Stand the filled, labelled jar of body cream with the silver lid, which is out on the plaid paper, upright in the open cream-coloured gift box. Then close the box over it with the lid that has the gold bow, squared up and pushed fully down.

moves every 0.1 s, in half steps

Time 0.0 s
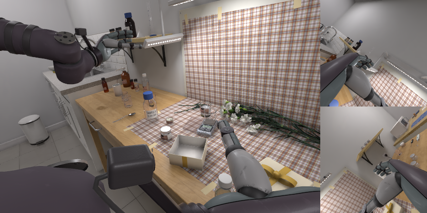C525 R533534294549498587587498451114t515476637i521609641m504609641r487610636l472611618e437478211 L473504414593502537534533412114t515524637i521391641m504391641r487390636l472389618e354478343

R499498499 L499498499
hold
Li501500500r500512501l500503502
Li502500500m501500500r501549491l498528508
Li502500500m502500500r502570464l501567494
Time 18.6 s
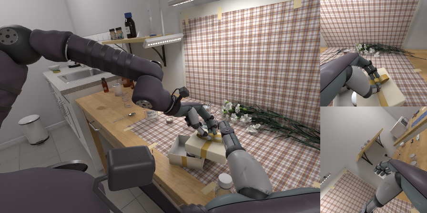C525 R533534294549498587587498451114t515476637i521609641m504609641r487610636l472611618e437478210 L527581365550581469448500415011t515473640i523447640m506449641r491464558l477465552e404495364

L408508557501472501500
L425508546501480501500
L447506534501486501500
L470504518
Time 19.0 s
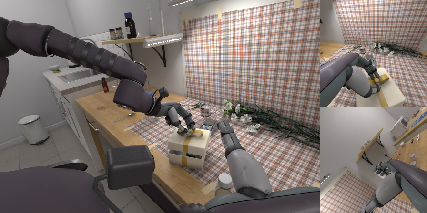C525 R532534294549498587587498451114t515476637i521609641m504609641r487610636l472611618e437478210 L513583375554581477460500408011t515473640i523447640m506449641r491464558l477465552e396489361

L487502507t500487497i499505498m500509496
hold
hold
hold
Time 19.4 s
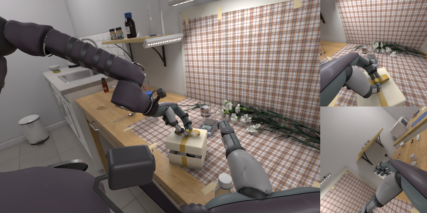C525 R533534294549498587587498451114t515476637i521609641m504609641r487610636l472611618e437478210 L512583376554581477461500408011t515474640i523447640m506449641r491464558l477465552e396489361

L497500497503500497500
L496500498506500494500
L494500497507502490500
L496500496509502489500
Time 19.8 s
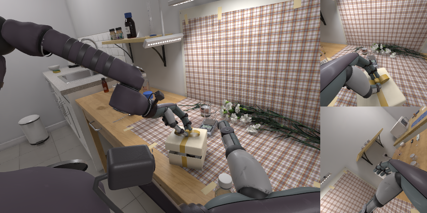C525 R533534294549498587587498451114t515476637i521609641m504609641r487610636l472611618e437478210 L511583376557579480461505408011t515474640i523447640m506449641r491464558l477465552e396488360

L497500497509502489500
L499500496507502490500
hold
hold
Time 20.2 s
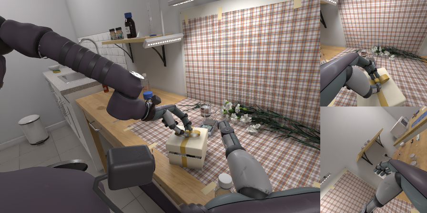C525 R533534294549498587587498451114t515476637i521609641m504609641r487610636l472611618e437478210 L512583375561577482460510409011t515474640i523447640m506449641r491464558l477465552e396488359

L497498500501500499500
hold
hold
hold
L499506499
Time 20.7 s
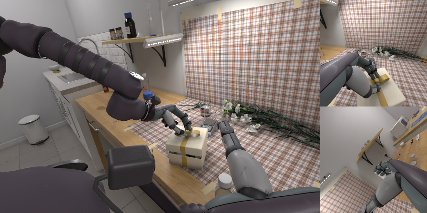C525 R533534294549498587587498451114t515476637i521609641m504609641r487610636l472611618e437478210 L512583375561577482460511409011t515474640i523447640m506449641r491464558l477465552e396488359

L499512499501500501500
L499518499
L499516499t500487497m499509494
L499516499
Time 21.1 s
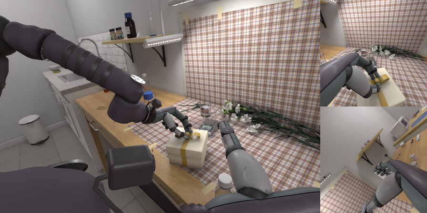C525 R533534294549498587587498451114t515476637i521609641m504609641r487610636l472611618e437478210 L512586375561578483460511409011t515474640i523447640m506449641r491464558l477465552e398489360

L499516499
L499518501
L497518500t500486496m500509495
L497516500t500484496i499506498m500510495
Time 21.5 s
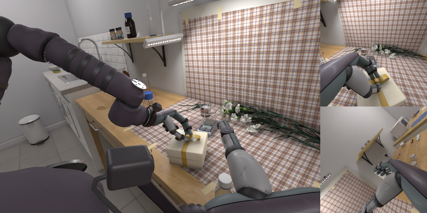C525 R532534294549498587587498451114t515476637i521609641m504609641r487610636l472611618e437478210 L512589375561577483460511409011t516474640i523447640m506449640r491464558l477465552e399490361

Lt500482495m500511494
Lt499482495i499507497
hold
L499506499
L499508499
L499520499
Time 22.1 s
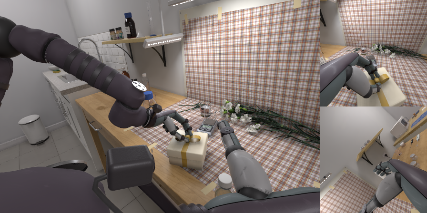C525 R533534294549498587587498451114t515476637i521609641m504609641r487610636l472611618e437478211 L512589375561577483460511409011t516473640i524447640m507449640r491464558l477465552e400491361

L499532499
L499546499
L499550499
L496554498
